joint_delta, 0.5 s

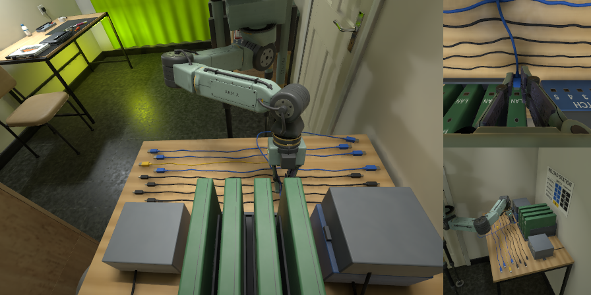R joints 57 103 -84 110 91 -83 61, 752 -15 69, 26 -3 -97, 13 99 0, 14. Torso joints 589. Camera 1054 -142 592, -67 -5 -74, 5 99 -11

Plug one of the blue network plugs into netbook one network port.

R497498498493497501496487
